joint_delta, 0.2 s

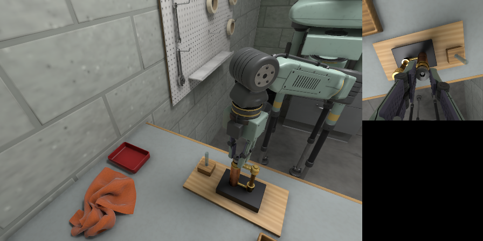R joints -10 110 81 45 -99 -110 -25, 847 -159 167, 0 0 -100, -23 -97 0, 23. Torso joints 618. Base. Camera 1203 -82 559, -64 -47 -61, -54 84 -7

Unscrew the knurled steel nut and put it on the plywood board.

R498506517502483509195495 T501 B500500500
